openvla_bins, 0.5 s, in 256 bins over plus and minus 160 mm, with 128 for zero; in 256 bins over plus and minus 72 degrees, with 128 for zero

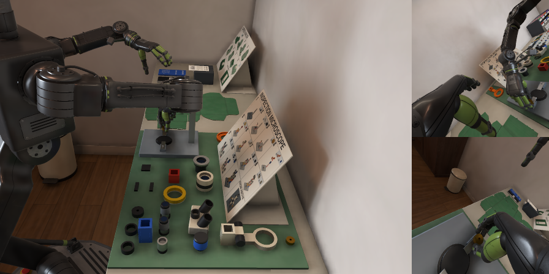R -169 -41 1379, -7 84 53, -42 -51 75, 22, tips 15 29 123, 23 67 125, 6 66 124, -10 40 64, -21 39 58. L -208 -290 1395, 39 88 28, -79 17 58, 96, tips 15 12 123, 21 -106 124, 4 -106 125, -13 -107 122, -28 -104 102. Base. Camera 778, 6 -84 -54

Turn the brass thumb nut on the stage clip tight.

128 128 128 128 128 128 80 128 127 128 128 129 128 128 129 128 128 128 128 128 128 128 128 128 128 128 128 128 255 128 128 128 128 128 128 128 128 128 128 128 128 128 128 128 128 128 128
